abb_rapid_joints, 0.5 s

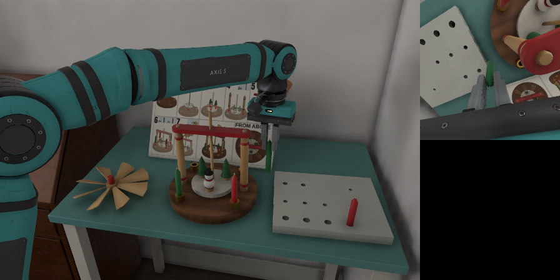R joints 9 15 82 0 84 -28, 801 -114 959, -1 -1 -100, -33 94 -1, 14. Camera 151 -529 1394, 63 61 -48, 68 -73 -4
MoveAbsJ [8.6,14.9,81.5,-0.5,83.6,-27.9], vmax, fine, tool0;
g_MoveTo 13.8;

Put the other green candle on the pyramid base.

MoveAbsJ [2.1,14.3,84.3,-0.1,81.2,-21.9], vmax, fine, tool0;
g_MoveTo 0.0;
